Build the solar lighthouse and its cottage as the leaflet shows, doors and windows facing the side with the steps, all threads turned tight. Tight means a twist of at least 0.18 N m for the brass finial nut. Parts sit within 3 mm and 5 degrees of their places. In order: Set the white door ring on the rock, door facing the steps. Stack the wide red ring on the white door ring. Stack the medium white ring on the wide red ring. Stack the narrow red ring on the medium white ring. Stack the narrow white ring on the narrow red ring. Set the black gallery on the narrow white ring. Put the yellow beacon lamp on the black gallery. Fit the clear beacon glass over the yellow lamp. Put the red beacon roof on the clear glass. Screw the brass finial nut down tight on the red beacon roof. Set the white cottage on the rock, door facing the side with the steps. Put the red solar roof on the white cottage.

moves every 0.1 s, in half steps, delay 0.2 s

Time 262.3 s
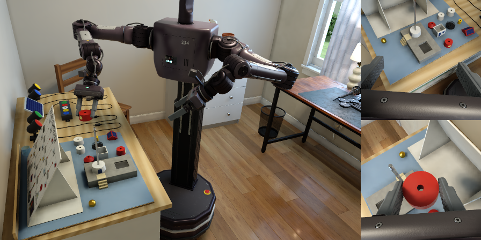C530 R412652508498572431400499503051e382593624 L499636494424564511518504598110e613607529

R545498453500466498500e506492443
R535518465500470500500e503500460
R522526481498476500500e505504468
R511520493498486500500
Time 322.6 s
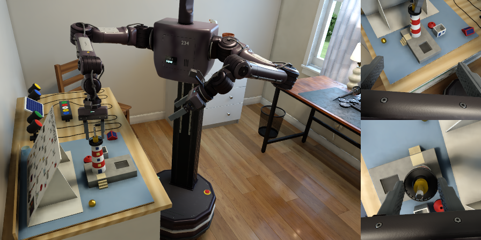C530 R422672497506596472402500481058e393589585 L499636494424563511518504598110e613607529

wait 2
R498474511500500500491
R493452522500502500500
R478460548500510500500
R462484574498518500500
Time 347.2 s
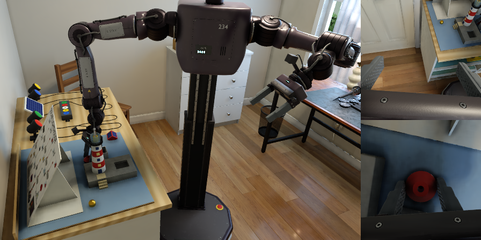C530 R402721524479596481434500575047e406579545 L565605444424564484482504598110e659577516

R501424496500498500500
R501410487500496500500
R498402474500494500500
R498402464500492500500
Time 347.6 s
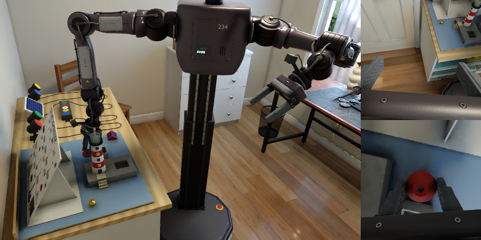C530 R402706522479596481433500574047e405566557 L565605444425564484482504598110e659577516

R498404457500492500500
R500406455500490500500
R502406454500490500500
R504404454500490500500
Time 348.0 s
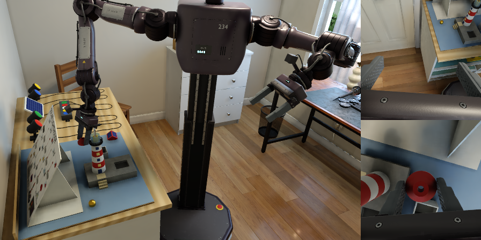C530 R401685513480596480428500570047e408555570 L565605444424564484482504598110e659578516

R510406455500490500500
R519408457500488500500
R534410459500486500500
R547420465500484500500
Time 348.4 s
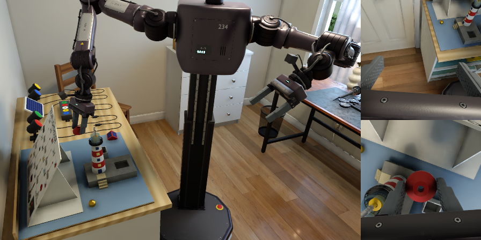C530 R403664503482596478423500563047e412549577 L565605444424564484482504598110e659577516

R565448477500482500500
R575482489500482500500
R559512499500484500500
R536528504500490498500
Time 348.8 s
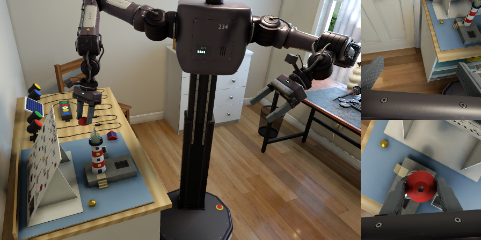C530 R416652497484596476415499553047e412549577 L565605444424564484482504598110e659577516

R515522505500496498500
hold
hold
hold
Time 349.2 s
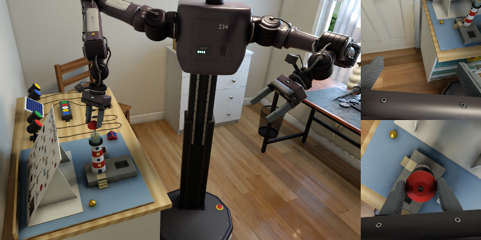C530 R421657497486596476413500549047e411549575 L565605444425564484482504598110e659577516

hold
hold
R502508502
R502518502
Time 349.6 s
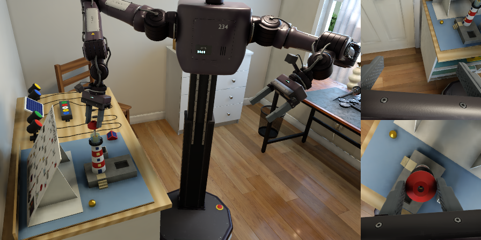C530 R421656497486596476413500549047e411549575 L565605444424564484482504598110e659577516

R500524502498498500500
R500526502
R501528504
R500528502
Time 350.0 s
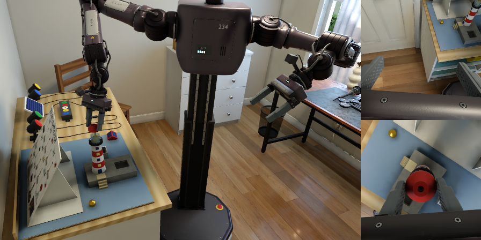C530 R421662497486596475412500548047e410551573 L565605444424564484482504598110e659577516

R502522502
R500512502e496514493
R501504504
hold
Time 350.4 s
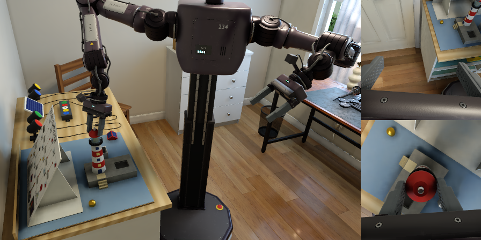C530 R421667497486596475412500548047e409553570 L565605444425564484482504598110e659578516

hold
hold
R500500502500500500520
hold
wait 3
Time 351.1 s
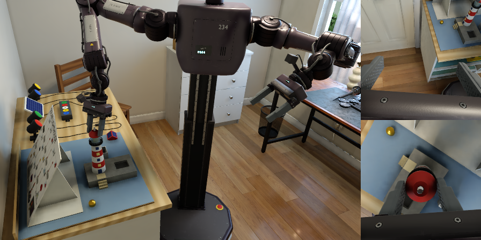C530 R421667497486596475412500548047e409553570 L565605444424564484482504598110e659578516

hold
hold
hold
R506472509
R509450512500498500500
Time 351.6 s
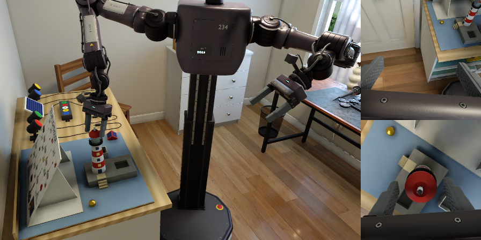C530 R421667497486596475412500548067e409553570 L565605444424564484482504598110e659578516

R506450507502486500500
R503464497504472499500
R498480484506464499500
R494494473506462499500
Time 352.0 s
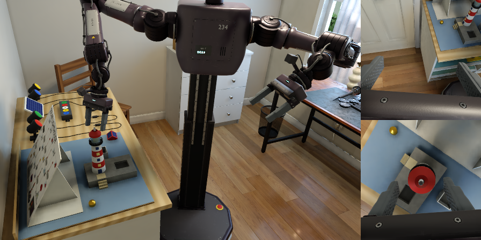C530 R422658498488596475409500542067e412549576 L565605445424563484482504598110e659578516

R494504466506464499500
R494508464506464499500
R494512464506464499500
R496514466504464499500
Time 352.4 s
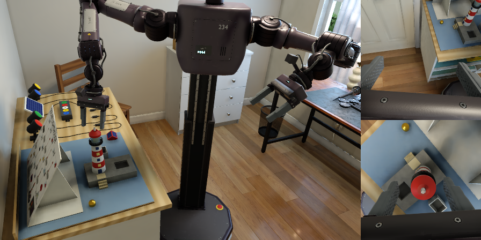C530 R421657492496597477401500515067e409552570 L565605444425564484482504598110e659578516

R501518467504464501500
R503522467505464503500
R507528466504466501500
R509532465504466501500
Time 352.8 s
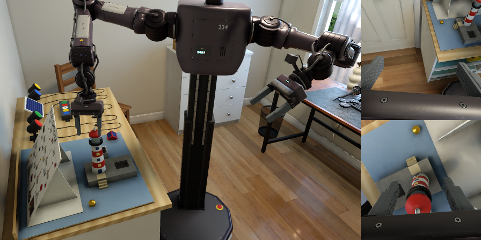C530 R420661484502598481401500487067e406558561 L565605444425564484482504598110e659578516

R510538465505464503500
R513540466505464503500
R513544468505464503500
R514546470505464503500
